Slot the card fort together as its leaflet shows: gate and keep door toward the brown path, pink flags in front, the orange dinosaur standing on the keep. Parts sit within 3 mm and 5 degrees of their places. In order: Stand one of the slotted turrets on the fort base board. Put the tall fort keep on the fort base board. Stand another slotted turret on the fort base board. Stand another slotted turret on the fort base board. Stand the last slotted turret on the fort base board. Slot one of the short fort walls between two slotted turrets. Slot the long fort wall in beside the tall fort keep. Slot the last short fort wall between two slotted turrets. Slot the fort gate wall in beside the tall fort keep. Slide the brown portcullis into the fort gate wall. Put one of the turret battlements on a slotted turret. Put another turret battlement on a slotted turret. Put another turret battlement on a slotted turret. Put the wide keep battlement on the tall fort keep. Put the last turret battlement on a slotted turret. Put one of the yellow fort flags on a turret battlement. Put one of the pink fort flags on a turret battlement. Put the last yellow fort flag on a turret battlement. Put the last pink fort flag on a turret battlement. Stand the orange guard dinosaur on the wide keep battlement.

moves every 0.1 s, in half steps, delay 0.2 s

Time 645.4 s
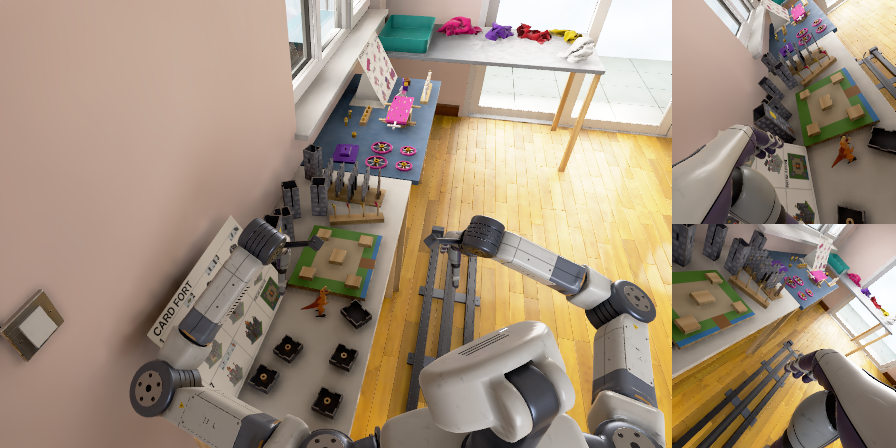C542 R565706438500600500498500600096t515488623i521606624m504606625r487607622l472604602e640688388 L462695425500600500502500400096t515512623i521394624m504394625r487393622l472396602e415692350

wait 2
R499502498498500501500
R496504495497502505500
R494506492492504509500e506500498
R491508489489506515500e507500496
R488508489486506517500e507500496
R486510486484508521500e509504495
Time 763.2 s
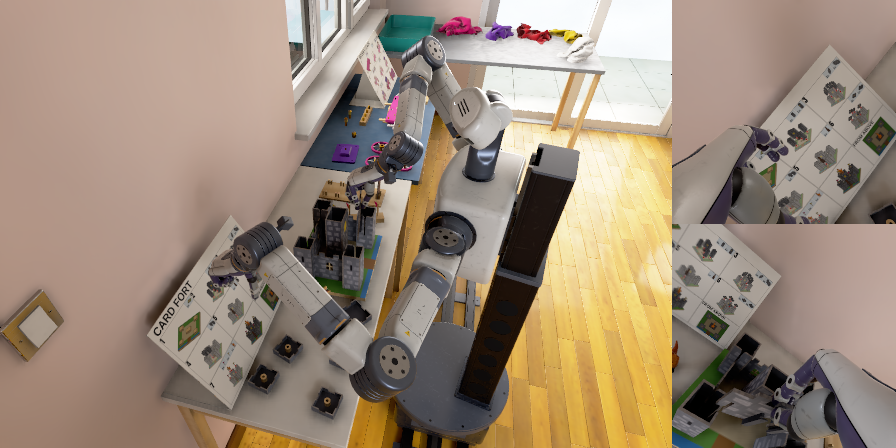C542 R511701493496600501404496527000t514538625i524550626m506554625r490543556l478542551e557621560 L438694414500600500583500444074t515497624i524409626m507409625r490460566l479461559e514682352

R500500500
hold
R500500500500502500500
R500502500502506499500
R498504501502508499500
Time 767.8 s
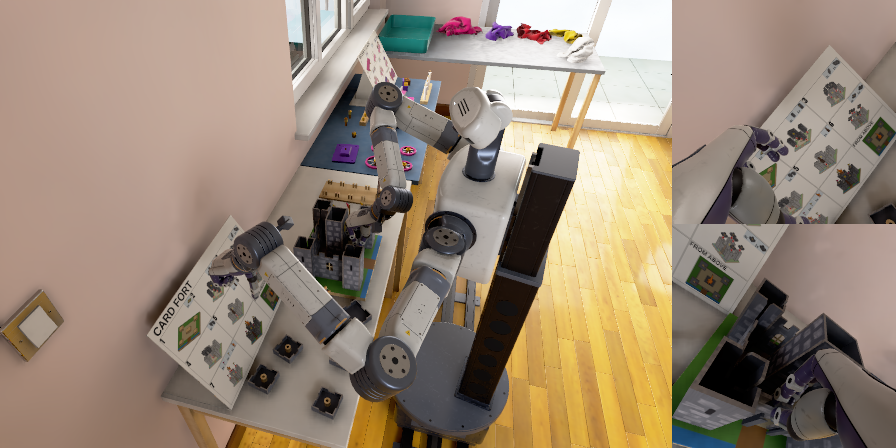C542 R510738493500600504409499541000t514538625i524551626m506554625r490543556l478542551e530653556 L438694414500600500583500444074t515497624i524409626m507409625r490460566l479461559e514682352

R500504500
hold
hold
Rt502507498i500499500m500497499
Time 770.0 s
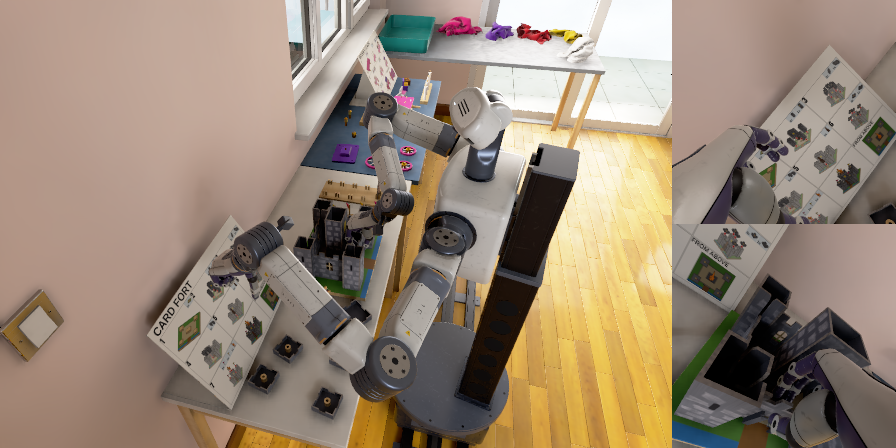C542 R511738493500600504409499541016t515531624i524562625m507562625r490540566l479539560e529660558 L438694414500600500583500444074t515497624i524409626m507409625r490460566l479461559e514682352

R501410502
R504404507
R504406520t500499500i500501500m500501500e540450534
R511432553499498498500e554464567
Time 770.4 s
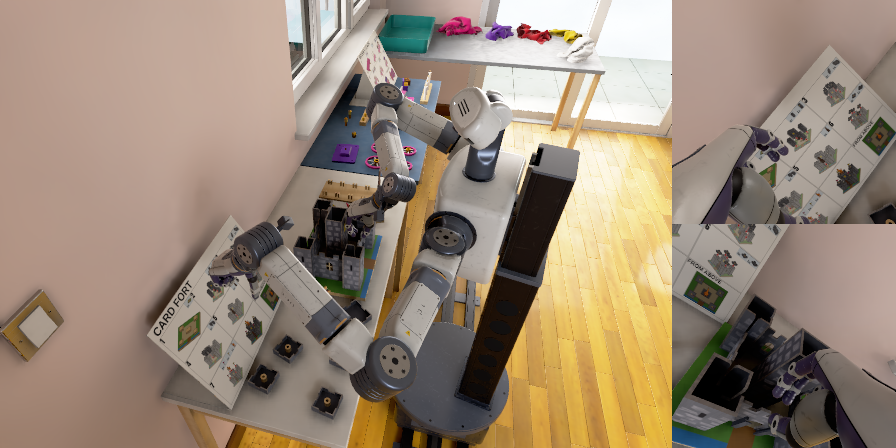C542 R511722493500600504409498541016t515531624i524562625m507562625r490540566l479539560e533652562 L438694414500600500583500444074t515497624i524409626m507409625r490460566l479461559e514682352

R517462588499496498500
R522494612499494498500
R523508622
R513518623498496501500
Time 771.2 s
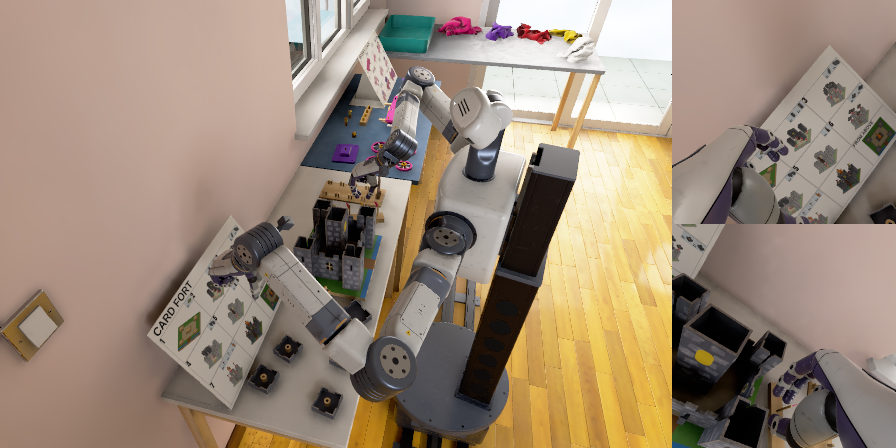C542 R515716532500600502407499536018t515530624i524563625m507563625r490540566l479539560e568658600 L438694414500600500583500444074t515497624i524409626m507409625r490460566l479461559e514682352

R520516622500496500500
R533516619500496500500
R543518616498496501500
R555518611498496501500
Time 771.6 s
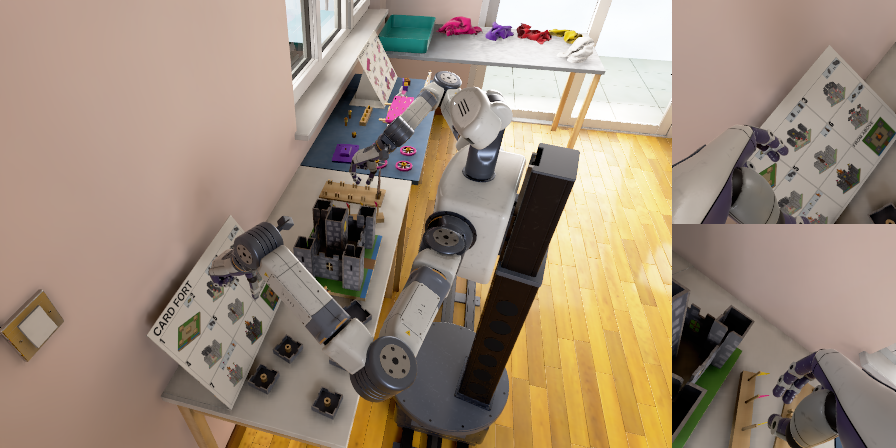C542 R518719556500600501405500533018t515530624i524563625m507563625r490540566l479539560e596669611 L438694414500600500583500444074t515497624i524409626m507409625r490460566l479461559e514682352

R562516607500494500500
R560516604499494498500
R549516598
R535514578500496500500
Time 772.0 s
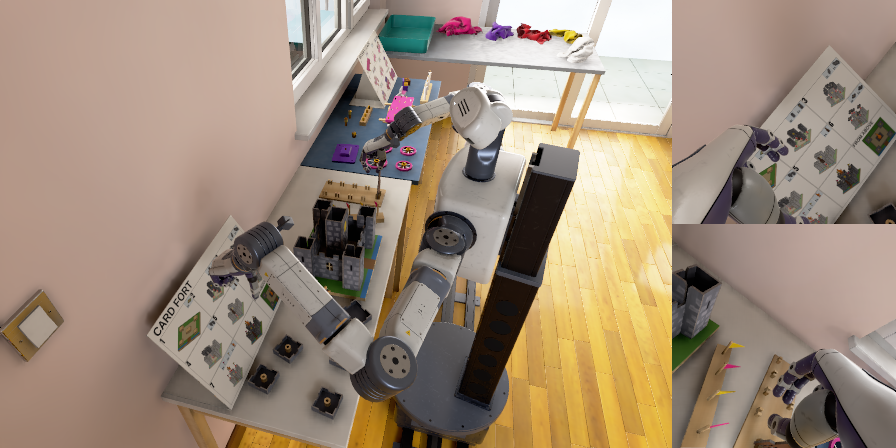C542 R529722577500600500404500529018t515530624i524563625m507563625r490540566l479539560e626679610 L438694414500600500583500444074t515497624i524409626m507409625r490460566l479461559e514682352

R523510554
R510504531
R503500510500500500500
hold
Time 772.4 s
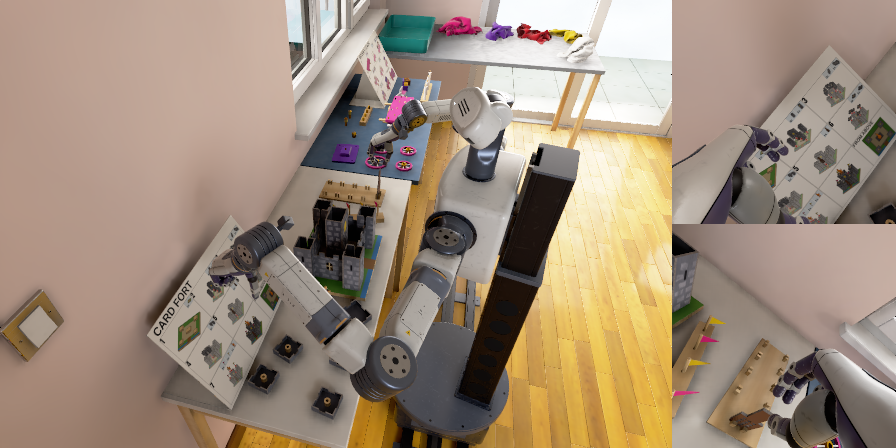C542 R535725589500600500404500527018t515530624i524563625m507563625r490540566l479539560e638683606 L438694414500600500583500444074t515497624i524409626m507409625r490460566l479461559e514682352

hold
hold
R498520501
R498538501
R498548501
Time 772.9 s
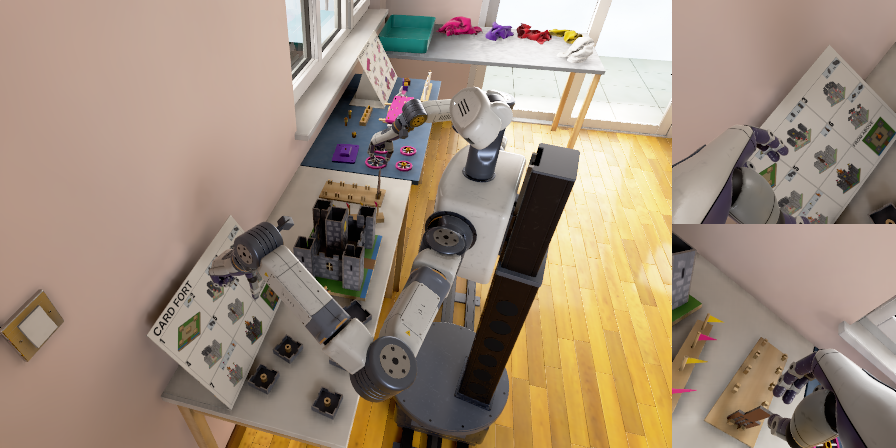C542 R534725589500600500404500527018t515530624i524563625m507563625r490540566l479539560e638683606 L438694414500600500583500444074t515497624i524409626m507409625r490460566l479461559e514682352

R500544500t500505500i500496500m500495500
R500532500
R500520500t500505500i500495500m500495500
Rt500505500i500495500m500495500
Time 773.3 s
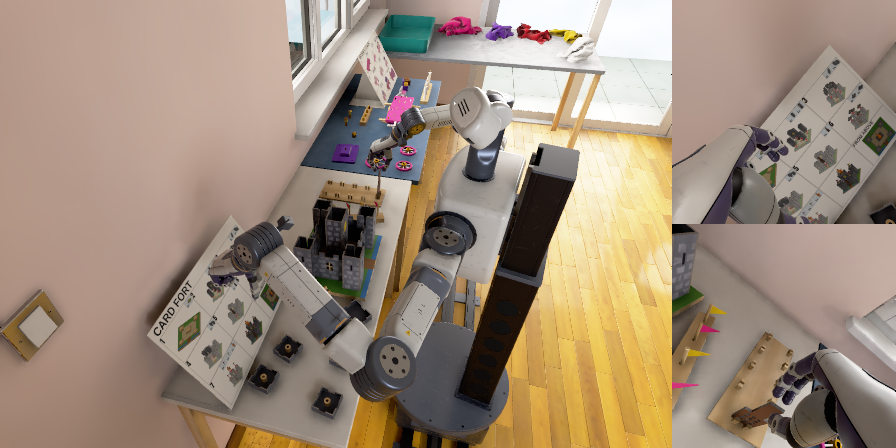C542 R534734589500600500404500527011t515534624i524560625m507559625r490540566l479539560e638684606 L438694414500600500583500444074t515497624i524409626m507409625r490460566l479461559e514682352

R500504500t500505500i500495500m500495500
Rt500505500i500495500m500495500
Rt500502500i500495500m500499500
R500502500t500503499i500499500m499498499l500500499
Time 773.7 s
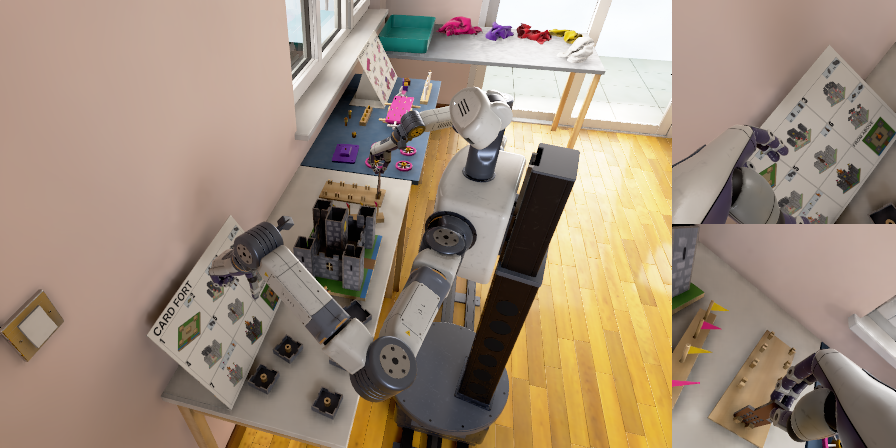C542 R534735589500600500404500528002t515538625i524555626m507554626r490540566l479539560e638684606 L438694414500600500583500444074t515497624i524409626m507409625r490460566l479461559e514682352

Rt501508497i499498499m499496498r500500498l500501498
Rt501512496i499497498m499495498r500500497l501500497
Ri499496498m500495497r500500497l501500497
Ri499495498m500494497r500500497
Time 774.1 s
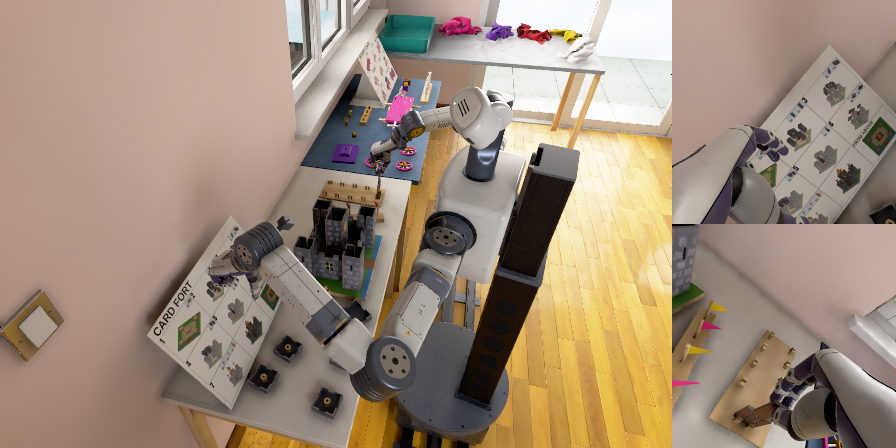C542 R534735589500600500404500528000t515539624i524554626m506554626r490540564l479539558e638684606 L438694414500600500583500444074t515497624i524409626m507409625r490460566l479461559e514682352

Rr500500497l500500497
Rr500500497
R500490500
R500470500r500501497l500501498
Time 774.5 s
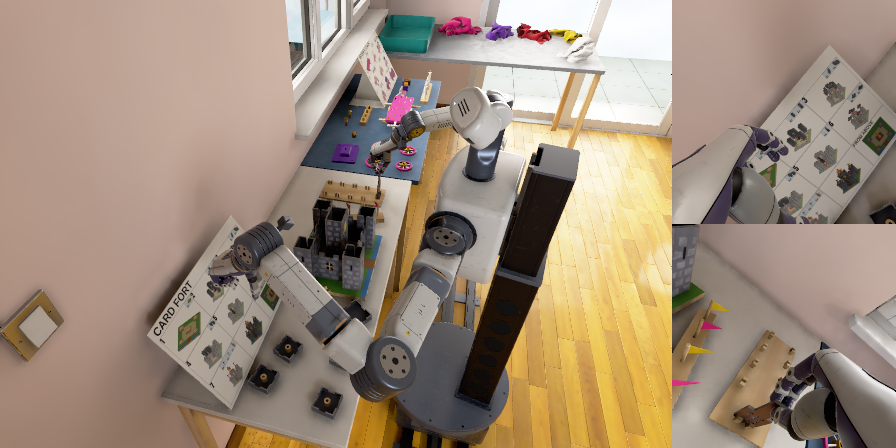C542 R534735589500600500404500528000t515539624i524554625m507554625r490540561l479539555e638684606 L438694414500600500583500444074t515497624i524409626m507409625r490460566l479461559e514682352

R500448500
R500430500
R499422496r499501498l500501498
R497418490
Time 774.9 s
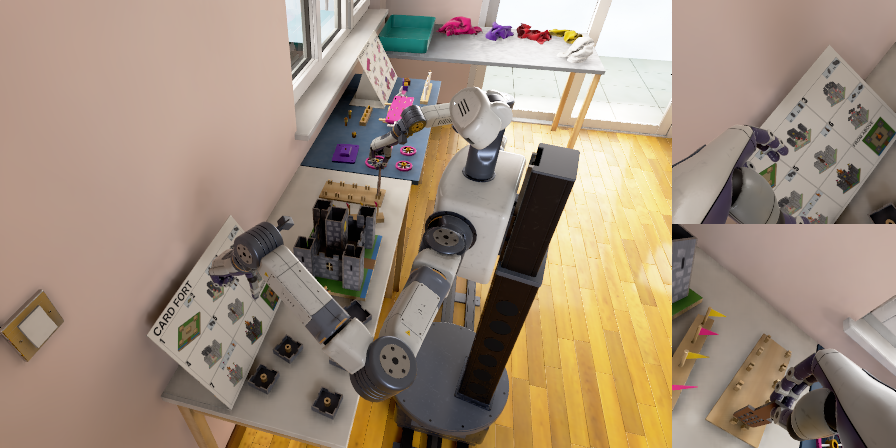C542 R534726589500600500404500528000t515539624i524554625m507554625r490541558l479540553e638683606 L438694414500600500583500444074t515497624i524409626m507409625r490460566l479461559e514682352

R494424474
R487432454r500502499l500501499e458472512
R480442427e445460518
R473454407501500502500
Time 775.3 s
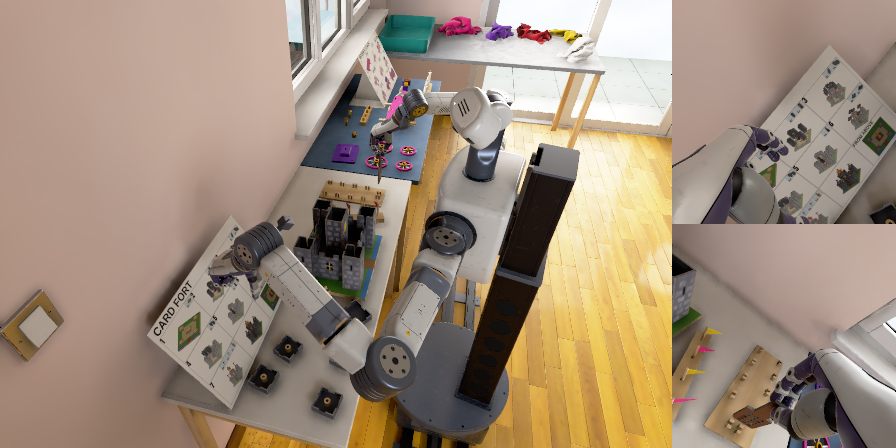C542 R533711585500600500404500528000t515539624i524554625m507554625r490542556l478541551e633680608 L438694414500600500583500444074t515497624i524409626m507409625r490460566l479461559e514682352

R470464394
R466466392
R467468394498498501500e392434500
R468468391e389426490
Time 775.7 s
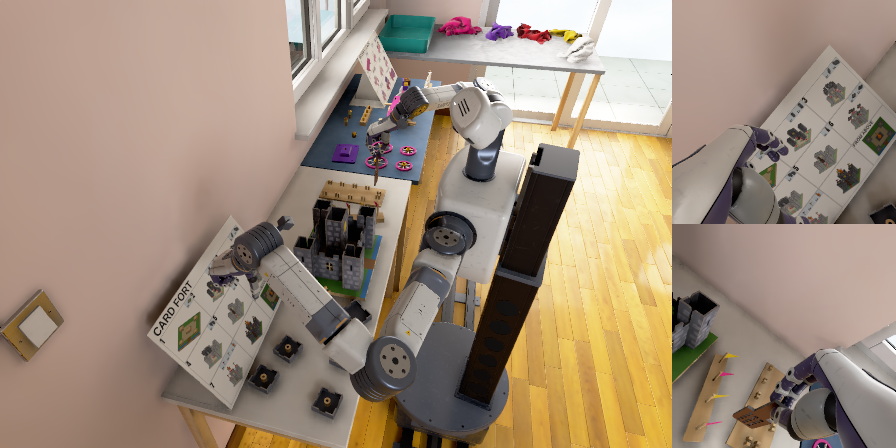C542 R528703566499600501404499528000t515539624i524554625m507554625r490543556l478542550e616670611 L438694414500600500583500444074t515497624i524409626m507409625r490460566l479461559e514682352

R475468390500500503500e388422477
R479468389e389422466
R483468388e392422453
R483468388500498500500e395424442
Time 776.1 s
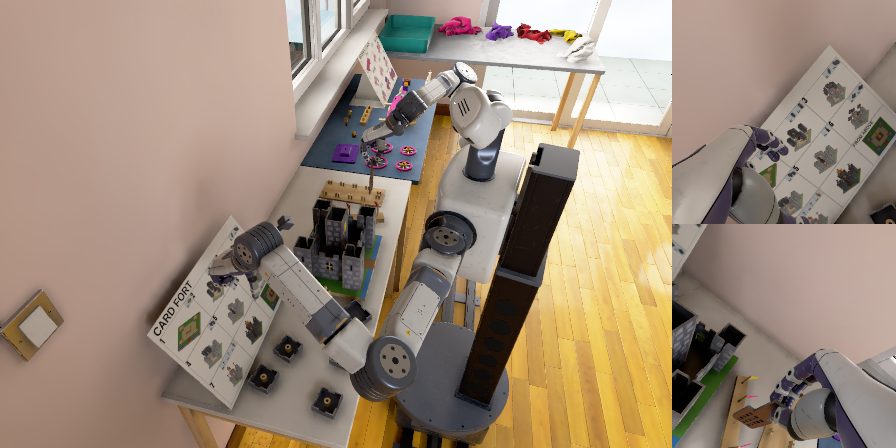C542 R523697544498600501404497527000t515539624i524554625m507554625r490543556l478542550e594655607 L438694414500600500583500444074t515497624i524409626m507409625r490460566l479461559e514682352

R482466386500498503500e399424431
R482466386e406428420
R481466388e415432412
R481468388
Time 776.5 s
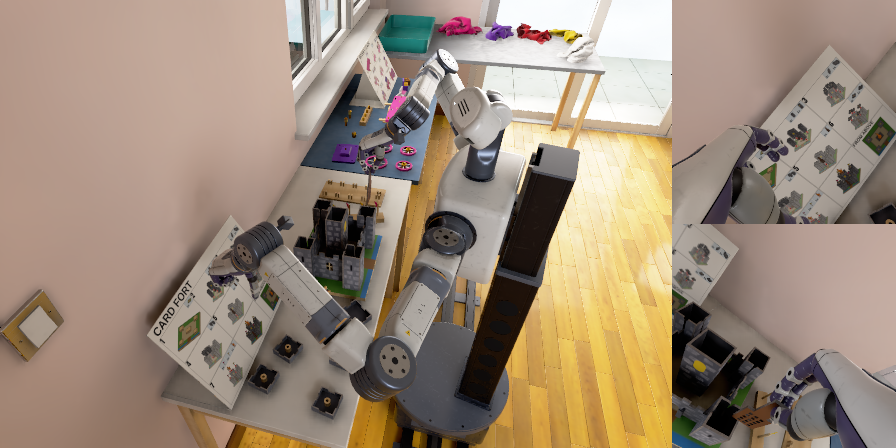C542 R519691522496600501404496527000t515539624i524554625m507554625r490543556l478542550e574640594 L438694414500600500583500444074t515497624i524409626m507409625r490460566l479461559e514682352

R483486396
R486516409500500503500
R490552435
R494578465
